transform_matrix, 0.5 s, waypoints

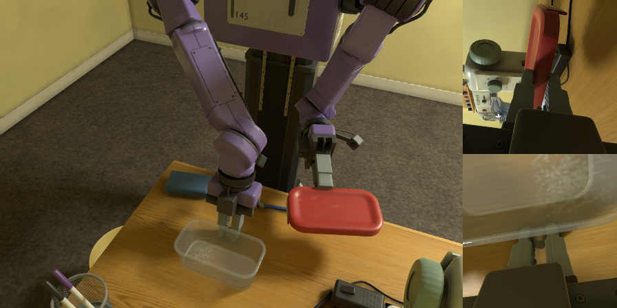R 557 83 17, 17 -1 -99, -2 -100 0, 16. L 455 239 111, 93 31 -21, -19 -7 -98, 17. Camera 1021 254 652, -71 -26 -65, -37 93 2
right matrix: 0.985 -0.020 0.172 0.557 -0.019 -1.000 -0.007 0.083 0.172 0.003 -0.985 0.017; gripper: 0.016
left matrix: 0.321 -0.194 0.927 0.455 -0.947 -0.068 0.313 0.239 0.002 -0.979 -0.205 0.111; gripper: 0.017

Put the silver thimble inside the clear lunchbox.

right matrix: 0.985 -0.021 0.173 0.572 -0.020 -1.000 -0.005 0.078 0.174 0.002 -0.985 0.104; gripper: 0.000
left matrix: 0.320 -0.193 0.927 0.455 -0.947 -0.067 0.313 0.238 0.002 -0.979 -0.205 0.111; gripper: 0.013
